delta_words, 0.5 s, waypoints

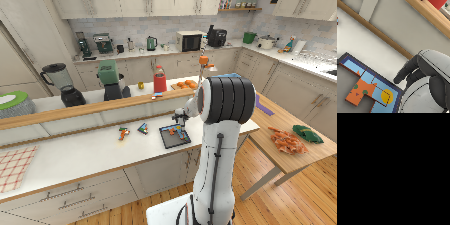R 82 703 648, 2 100 -5, -29 5 96, 62, tips 22 9 177, 21 123 178, 9 62 105, -14 57 93, -31 56 83. Base. Head -17 41. Camera 742, 0 66 75, 100 0 0

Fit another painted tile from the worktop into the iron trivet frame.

R left 11 up 24 near 1 ccw 1 close 6t500503500i501496500m500500500r500500501l501499502 B500500500 E499500
